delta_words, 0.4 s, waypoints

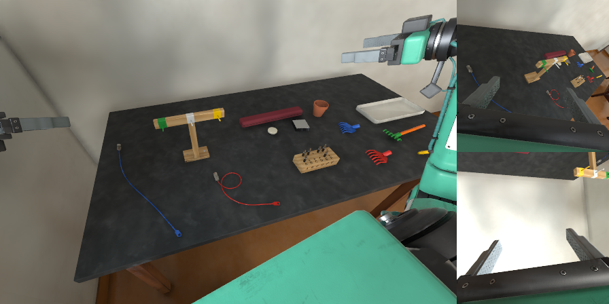R 308 163 492, -64 34 69, -73 4 -69, 110. L -387 263 339, 52 46 72, 85 -36 -38, 110. Camera 586, 0 72 69, 100 0 0

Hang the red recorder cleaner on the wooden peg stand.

R left 60 down 126 near 7 tipnear 4 ccw 15 tipright 12 L right 0 tipaway 0
